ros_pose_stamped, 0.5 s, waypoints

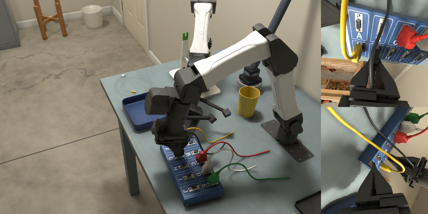R 369 183 45, 64 54 -54, 9 65 75, 0. L 449 244 65, 28 -3 -96, 12 99 1, 14. Camera 737 821 767, -29 -72 -63, -92 40 -2
right_pose: {position: {x: 0.3688, y: 0.1827, z: 0.0450}, orientation: {x: 0.180, y: 0.859, z: 0.376, w: 0.296}}
right_gripper: {position: 0.0000}
left_pose: {position: {x: 0.4491, y: 0.2439, z: 0.0652}, orientation: {x: 0.062, y: 0.988, z: -0.005, w: 0.140}}
left_gripper: {position: 0.0140}

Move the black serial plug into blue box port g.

right_pose: {position: {x: 0.3686, y: 0.1824, z: 0.0450}, orientation: {x: 0.179, y: 0.860, z: 0.377, w: 0.295}}
left_pose: {position: {x: 0.4489, y: 0.2440, z: 0.0620}, orientation: {x: 0.062, y: 0.987, z: -0.006, w: 0.147}}
left_gripper: {position: 0.0040}
